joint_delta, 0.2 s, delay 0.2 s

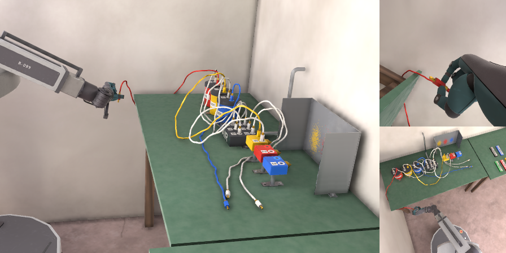R joints -31 60 54 96 -61 158, 468 461 876, 57 80 -20, -82 58 0, 0, tips 18 37 104, 20 58 104, 7 32 70, -8 29 64, -17 31 57. Torso joints 697. Base. Camera 994 -1402 1518, -9 92 -38, 99 12 5

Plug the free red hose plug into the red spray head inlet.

R500513492501500498500t502511491i500490495m500500500r500500499l501500501 B500500500
